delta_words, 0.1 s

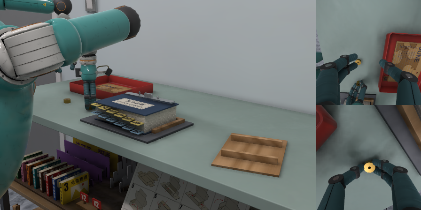R -241 388 1353, 1 100 -1, 20 -1 -98, 18, tips 0 -17 145, 12 17 146, -12 18 146. L -361 284 1506, -1 100 0, 64 1 77, 50, tips 0 34 145, 12 -33 147, -12 -33 146. Base. Camera 406, 0 28 96, 100 -1 0

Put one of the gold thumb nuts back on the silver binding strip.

R right 2 up 23 near 1 close 15t500510496i500491497m500491497 L right 0 open 1t500500500i500499500m500500500 B500500500
